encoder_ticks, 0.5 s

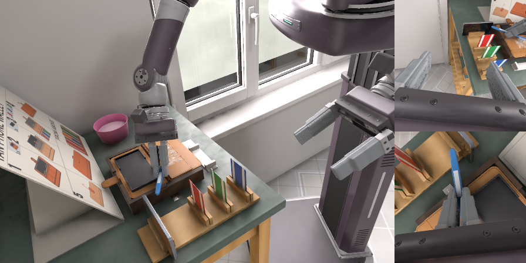R joints -34 92 -7 61 66 30 67, 478 213 65, 1 56 -83, 100 -2 0, 10. L joints 121 29 68 109 -91 -56 146, 175 356 195, 85 20 -49, 20 -98 -6, 94. Torso joints 856. Base. Camera 359 706 499, 3 -83 -56, -99 4 -12
1666,3094,1964,2744,2797,2394,2814,10,3420,2376,2826,3287,1012,1410,3705,94,856,0,0,2048

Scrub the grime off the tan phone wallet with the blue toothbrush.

1665,3050,1999,2808,2895,2373,2702,0,3420,2376,2826,3288,1012,1410,3704,94,856,0,0,2048
